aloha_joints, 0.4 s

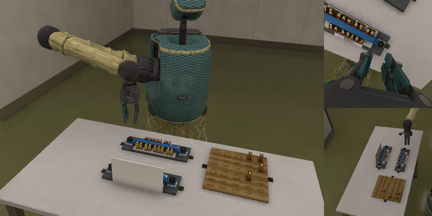R joints 151 62 44 135 115 80 69, 491 -268 1019, 1 1 -100, -15 -99 -1, 31. Torso joints 543. Base. Camera 1622 -180 1703, -87 4 -49, 3 100 2
[2.628, 1.076, 0.776, 2.359, 2.008, 1.397, 1.209, 0.27, 0.543, 0.000, 0.000, 0.000]

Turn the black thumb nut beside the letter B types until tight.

[2.695, 1.086, 0.802, 2.414, 2.076, 1.430, 1.253, 0.27, 0.543, 0.000, 0.000, 0.000]
